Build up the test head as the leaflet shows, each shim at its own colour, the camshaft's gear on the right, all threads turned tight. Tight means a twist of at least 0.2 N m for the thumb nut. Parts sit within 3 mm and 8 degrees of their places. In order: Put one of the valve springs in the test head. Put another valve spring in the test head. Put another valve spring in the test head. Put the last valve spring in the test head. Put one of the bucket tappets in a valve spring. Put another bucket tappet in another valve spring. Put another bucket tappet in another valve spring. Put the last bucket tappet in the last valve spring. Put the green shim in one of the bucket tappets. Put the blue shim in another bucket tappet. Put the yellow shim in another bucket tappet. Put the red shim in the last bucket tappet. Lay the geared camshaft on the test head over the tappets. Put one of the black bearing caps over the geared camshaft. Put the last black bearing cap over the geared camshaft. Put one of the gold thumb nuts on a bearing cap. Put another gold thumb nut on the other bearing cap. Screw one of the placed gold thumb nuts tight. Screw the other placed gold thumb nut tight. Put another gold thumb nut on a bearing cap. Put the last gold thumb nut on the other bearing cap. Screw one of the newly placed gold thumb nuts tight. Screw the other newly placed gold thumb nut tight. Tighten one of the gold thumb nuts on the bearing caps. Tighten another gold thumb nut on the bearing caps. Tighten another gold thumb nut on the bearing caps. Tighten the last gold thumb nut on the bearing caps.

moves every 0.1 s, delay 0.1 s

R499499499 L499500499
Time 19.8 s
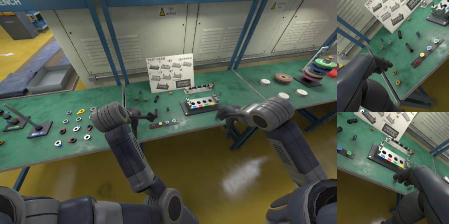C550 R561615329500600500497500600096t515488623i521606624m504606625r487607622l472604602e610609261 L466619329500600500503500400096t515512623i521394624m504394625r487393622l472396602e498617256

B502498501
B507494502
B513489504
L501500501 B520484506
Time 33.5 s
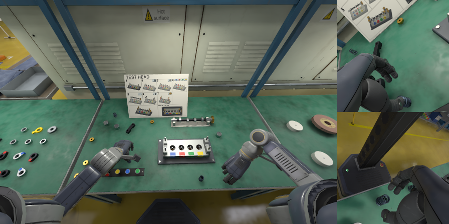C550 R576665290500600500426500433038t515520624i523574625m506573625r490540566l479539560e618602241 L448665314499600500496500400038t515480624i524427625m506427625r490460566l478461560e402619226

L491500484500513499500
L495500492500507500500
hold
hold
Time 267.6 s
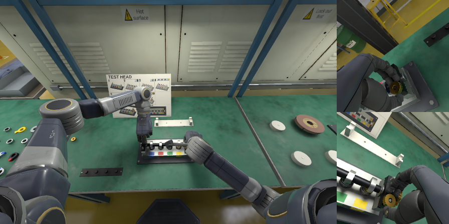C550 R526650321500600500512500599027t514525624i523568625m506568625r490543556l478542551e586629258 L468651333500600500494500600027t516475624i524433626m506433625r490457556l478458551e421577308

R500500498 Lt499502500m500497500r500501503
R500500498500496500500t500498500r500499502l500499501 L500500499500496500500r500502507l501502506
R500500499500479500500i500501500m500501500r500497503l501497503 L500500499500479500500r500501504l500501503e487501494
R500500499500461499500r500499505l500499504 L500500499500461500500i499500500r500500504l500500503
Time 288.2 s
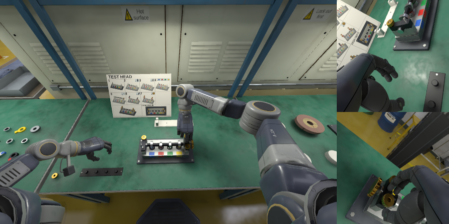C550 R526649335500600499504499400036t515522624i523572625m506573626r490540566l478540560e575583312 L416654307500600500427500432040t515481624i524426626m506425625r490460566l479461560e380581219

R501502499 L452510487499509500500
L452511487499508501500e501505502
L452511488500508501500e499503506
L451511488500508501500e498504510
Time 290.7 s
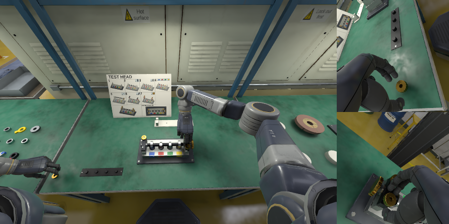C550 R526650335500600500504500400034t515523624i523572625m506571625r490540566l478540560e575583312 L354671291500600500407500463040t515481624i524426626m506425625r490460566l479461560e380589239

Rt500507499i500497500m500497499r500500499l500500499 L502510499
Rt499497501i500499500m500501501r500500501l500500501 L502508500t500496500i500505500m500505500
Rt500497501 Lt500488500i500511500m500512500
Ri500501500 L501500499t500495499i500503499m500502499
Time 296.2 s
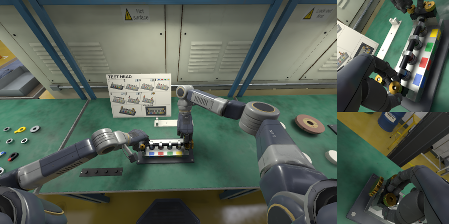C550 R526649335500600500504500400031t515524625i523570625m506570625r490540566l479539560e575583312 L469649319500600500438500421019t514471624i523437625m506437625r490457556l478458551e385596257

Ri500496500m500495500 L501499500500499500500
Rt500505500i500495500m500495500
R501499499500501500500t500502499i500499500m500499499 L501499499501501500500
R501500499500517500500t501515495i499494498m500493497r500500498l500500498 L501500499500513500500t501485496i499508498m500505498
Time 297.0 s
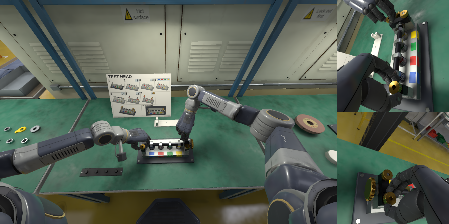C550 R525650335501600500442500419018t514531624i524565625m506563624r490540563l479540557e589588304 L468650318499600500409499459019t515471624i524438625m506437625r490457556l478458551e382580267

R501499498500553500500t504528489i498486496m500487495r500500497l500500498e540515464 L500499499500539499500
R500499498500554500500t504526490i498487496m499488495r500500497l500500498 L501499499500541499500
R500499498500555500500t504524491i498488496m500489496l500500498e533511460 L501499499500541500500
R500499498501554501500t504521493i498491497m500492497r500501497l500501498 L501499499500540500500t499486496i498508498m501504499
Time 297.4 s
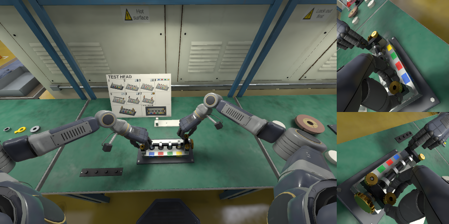C550 R526650335501600499401501486017t514531624i524564625m506563624r490540559l479540554e605594288 L468650319500600501401499517019t516471624i524437625m506438625r490457556l478458551e387582277

R500500498501550500500t504517495i499493498m500494498l500501498e519511466 L501499499499538500500t499487496
R499500498500548500500t503514496i499494498m500495498l500501498e503529467 L501500499499536500500t499488497i499507498m500503499
R499500499500547500500t503512497r500501499e493537469 L500500499500535500500t499489497
R499500499500547500500t503512497i499495499m500496499 L500499498500534500500t498490497i499506498m500502499
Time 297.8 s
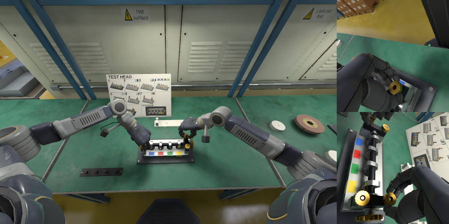C550 R526650335500600500413501548019t515530624i524564625m506563625r490541557l478541552e609600277 L468650319500600500420500560019t516471624i524437625m506437625r490457556l478458551e394583286

R499500499500549500500r499501499 L500500498500536501500t498491498e527494528
R499500499500553500500t503514496r499501499 L501500499500539501500
R500500500500555499500t503513497i499496499m500497499 L500500499500541501500t499490497m500503499e531491526
R500500500500554499500t503511497i499497499 L500500499500540500500t499491498i499506499
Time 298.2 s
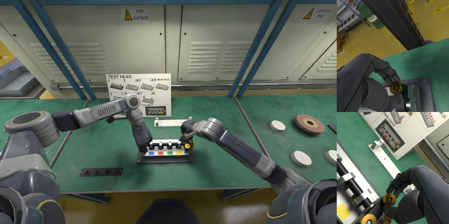C550 R525649335499600499469500595019t515529624i524564625m506563625r490542556l478541551e601616269 L468649319500600501464499593020t515472624i524437625m507437625r490457556l478458551e404580297

R500500500501537499500t501505499i500499500m500499500 L500500499499527501500t499496499i500502499m500501499
R500500500500515499500t500500499i500501500m500501500 Lt500501500i500500499m500499500
R500500500500504499500t501499500i500502500m500502500 L500500498500502501500t500502500i500499500m500498500
R500500499500500499500t501498500i500504500m500504500 Lt500504500i499498500m500497500
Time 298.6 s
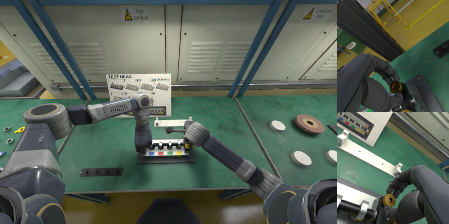C550 R525649335499600501513500599024t513526625i523565625m506564625r490542556l478541551e587624270 L469650319500600500494500600022t516473624i524435625m507435625r490457556l478458551e412578303

R500501498499482498500t501498500i500505500m500505500 L499500498500482500500t499505500i499497500m500496500e488503492
R500501498499459499500t502497500m500505500r500499504l500499503 L499500499500460500500i500495500m500495500r500502504l500502502
R501500499500447500500t501498500e545470495 L499499499500448500500t500501500m500497500r500501503l501503503e463510470
R501500498500445500500r501497504l501497504 L500499498500445500500r500502507l501502505
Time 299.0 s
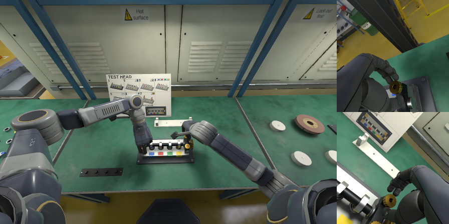C550 R525650335500600500464500593031t515523625i523569625m506570625r490541559l478541553e599617268 L469650319500600500448500586032t515477624i524430626m507430625r490458558l478460553e402581296

R502500498500448500500r500499505l501499504 L500500498500448500500r500500504e464507462
R501499499500451500500l501499504 L500500499500452500500r500500504
R501499500500453500500i500501501r500501503 L499499499500454500500r500500502l500500502e473502463
R501499500500453501500r500500502l500500502e498480526 L499499499501453500500r500500502
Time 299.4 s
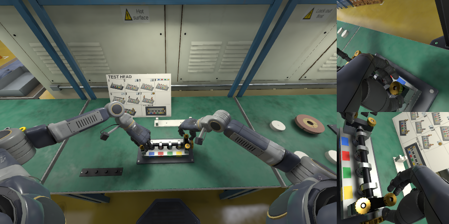C550 R525650335501600500415501552032t515523625i523570625m506570625r490540564l479539558e609604274 L469650319499600500407499536032t515476624i524429626m507430625r490458563l479461557e392583283

R500499500500453501500r500500502 L500500499501453500500l500500502
R499499499500456501500l500500501 L500500499500457499500r500501501l500500502
R500499499500459501500 L500499498500460499500r500501501e491499480
R500499499500461500500 L501499498500462500500r500501501e497524474
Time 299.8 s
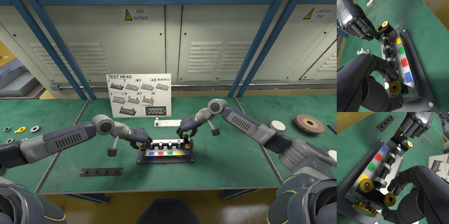C550 R526650335500600500402500480033t515523625i523571626m506570625r490540566l478539559e604597288 L468650319499600500407499464032t515476624i524429626m507430625r490459565l478461559e382581268

R500499499500461500500 L502499499500462500500e504544470
R500499499500461500500 L500499500501460500500
R500500499500459500500 L500500500501458500500
R500500499500453500500e463483532 L500500500500453500500
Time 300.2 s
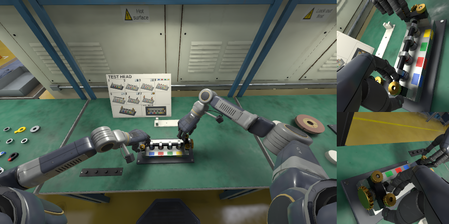C550 R526649335500600500430500429033t515523625i523571626m506570625r490540566l478539559e592592301 L469650318500600500443500418032t515476624i524429626m507430625r490460566l478461560e387601255

R500500500500449500500 L499499501500448501500
R500500500500447500500e458482526 L499499501500445501500
R500500499500454500500t500506500i500493500m500495500 L500500499500453501500t500496500i500506500m500505500
R501499499501474500500 L500501497500473501500
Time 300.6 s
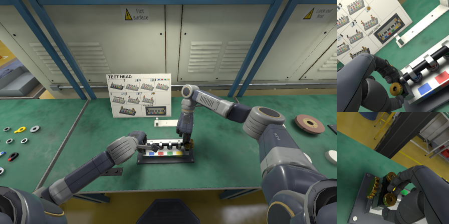C550 R525649335500600499490499401032t515523625i523570626m506570625r490540566l478539559e579586310 L469649319502600500507500400031t515476624i524430626m507430625r490460566l478461560e402619253

Rt500506500m500495500 Lt500496500i500506500m500505500
Rt501506498i500495498m500498499 Lt499499500m500503500
R500500499500509500500t501515495i499492497m500494497r500500497l501501498 L500501499500510501500t500493499i499504499m499503499
R500500499500530500500t502521493i499489496m500491496e518506492 L500501500500531501500t501480494i498510497m499509496r500500497l501500498
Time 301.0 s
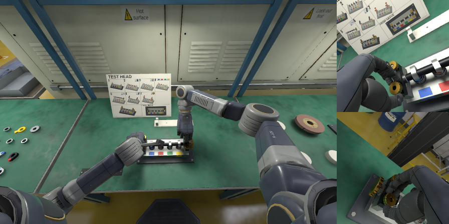C550 R525649335500600500499500400020t515529624i524564625m506565625r490540565l479539559e576585311 L469649319500600501516501401021t516473624i524437626m506436625r490460566l478461560e409624254

R501499499500547500500t503523492i498488496m500490496r500500497l501500497 L500501499499547501500t503470488i498514494m499513493
R501499499500553500500t504525491i498487496m499490496r500500497l501500498 L499500498499553501500t502473490i499510496m500510496r500500497l501499497
R500499499500552500500t505525491i498486496m499489496l500500498e539517471 L499500498500552500500t501476492i498510497m500511497r500500497
R500499499500547500500t505523492i498487496m499490496r500500497l500500498 L499500499500547499500t500478492m500511496r500500497l501500498
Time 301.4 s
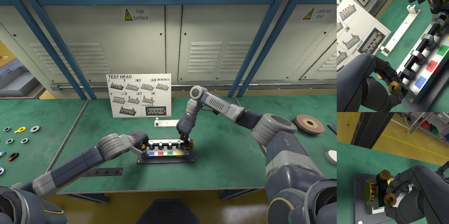C550 R526650335501600500432501426018t513531624i525563625m506564624r490540561l479540556e591591302 L469650318499600500446499416017t517470624i524438625m506437625r490460562l479460556e388603256

R500499499500542501500t505521493i497488496m500491497l500500498 L500500499500542499500t499480493i498510497m500510496r500500497l500500498
R500499499500539501500t505517495i497490497m500494498r500501497l500501498e526511471 L499500500500539499500t499485495i499508497m500508497r500500497l500500498
R500499499500538500500t504515496i498491498m500495499l500501498 L499500501500538499500t498488496i499506498m500506498l500500498e499470525
R500499499500538500500t503513497i499492498m500496499r500501498l500501498 L500500501500538500500t498490497i499505498m500505498r500499498l500499498
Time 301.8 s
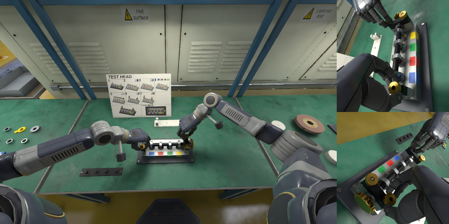C550 R525650335500600500403500478019t515530624i524564626m506563625r490541558l478540553e603596289 L468650318499600500408499460018t516471624i524438625m506437625r490460559l479460554e382583266

R500499499500540500500t503511497i499493498m500497499r500501498l500501498 L500500501500541500500i499505499l500499498
R500500499500544500500t502508498i499494498m500498499e512516469 L500500501500545499500r499499498
R500500499500547500500t502505499i499496499m501500500r499501499e504524469 L500500501500548499500t499485496i499507498m500507498r499499499l500499499
R500500499500548500500t502504499r499501501l500500501 L501500500500549500500l500499499
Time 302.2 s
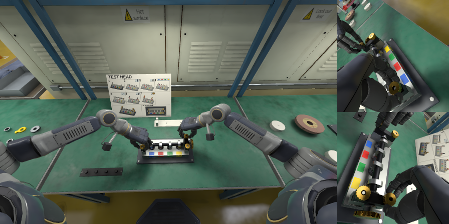C550 R526650335500600500409500541020t515529624i524564626m506564625r490542556l478541551e608603276 L468650319500600500403500524019t516471624i524438625m506437625r490459557l478459552e388584278

R500500499500548500500t502506499 L501499500500549500500t498485496r500498499e530497541
R500500499500551500500r500500501e476535483 L501500500500551500500
R500500500500554499500t503507498m500498499 L501500500500554500500t498486496i499506498
R500500500500555499500l501500500 L502499500500556500500t498488497i499505499m500506498e542488539
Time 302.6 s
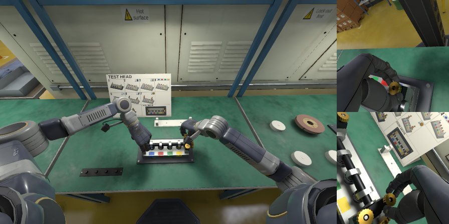C550 R525649335500600500461500592021t515528625i524563626m507564625r490542558l478541552e599617268 L468650319500600501446499584018t516471624i524438625m506437625r490457556l478458551e401582294

R500500500500553499500t502506499i499497499m500499500 L502500500499554500500t498490497i499504499m500505498
R500500499500535499500t501503500i500499500m500501500l501500500 L502500500499535500500t499496499i500502499m500502499
R500500499500514499500t500501500i500501500l499500500 L502499499500513500500t500501500i500500499m500499500
Rt501499500i500503500m500503500 Lt500502500i500499500m500498500
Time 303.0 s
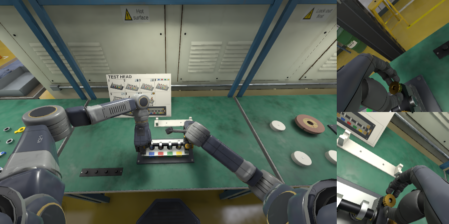C550 R525649335499600500512500599022t513526625i524563626m507564625r490542558l478541552e586625270 L468650319500600500494500600020t517472624i524437625m506436625r490457556l478458551e412579303

Rt501498499i500505500m500504500 Lt499503500i500497500m500497500
Rt501497499i500505500m500505500 Lt499504500i500496500m500496500
Rt501497500i500505500r500499503l501500501 L501500499t499504500i500494500m500496500r500501502l500500502
Rt501498500r500499504l502498503 Lt499502500m500497500r500502506l500501503
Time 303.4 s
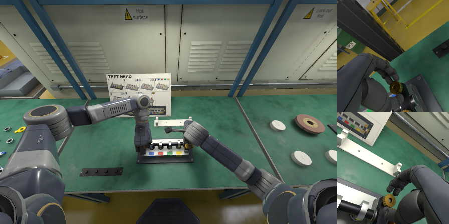C550 R525649335500600500512500599031t514523624i524569626m507570625r490542558l477541553e586625270 L469650319500600500494500600029t516476624i524433625m506432625r490457556l478458552e412579303

Rl501499503 Lr500501504l501503504
R500500498t500501500r500500502 Lr500503504l501502505
Rr500500502l500500502 L499500499r500502504l500500503
R500500498r500500502 Ll500500503
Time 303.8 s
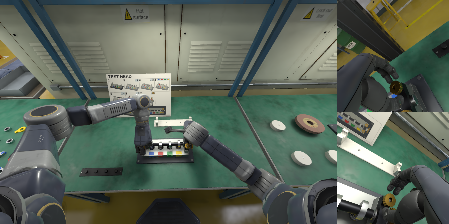C550 R525650335500600500512500599032t515523624i524571626m507570625r490541562l478540556e586625270 L469650319500600500494500600032t515477624i524430625m506430625r490461563l478461557e412579303

Rr500500502l500500502
Rr500500502 Lr500499502
Rr500500502l500500502 Ll501500501
R500500499500489500500 L500499498500490500500e494501496
R500500499500468500500r500499501e530485493 L500499498500468500500l500500501e479504485
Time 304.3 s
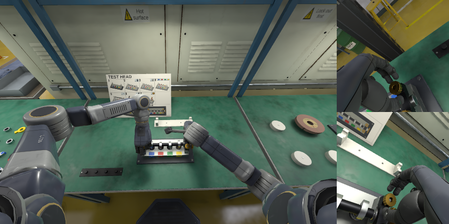C550 R525650335500600500510500599032t515523624i524571626m507570625r490541565l478540558e587624269 L468650319500600500493500600032t515477624i524430625m506430625r490460566l479461559e411579302

R500499499500451500500r500499501l501499501 L500500499500451500500
R500499498500445500500 L500500499500446500500e462512465
R500500498500446501500 L499499499500447500500e463508462
R501499499500449501500 L499499499500449499500
